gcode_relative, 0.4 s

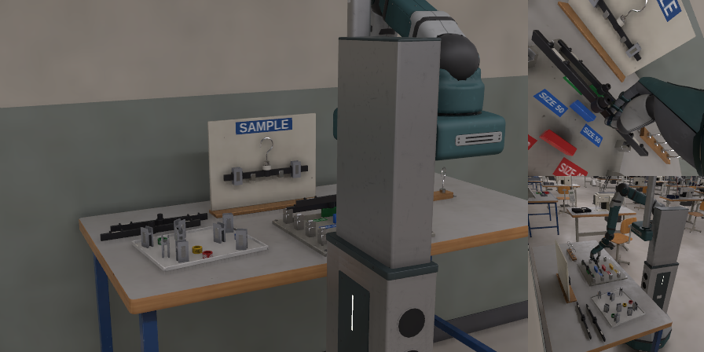R 116 506 100, 14 1 -99, -6 100 1, 2, tips 16 36 124, 22 54 125, 4 53 125. Base. Camera -793 -1132 593, 35 91 -23, 93 -36 -1

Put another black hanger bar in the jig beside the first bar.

G91 G1 X-1.2 Y4.1 Z-14.9 A1.6 B-3.3 C3.8 S0.0
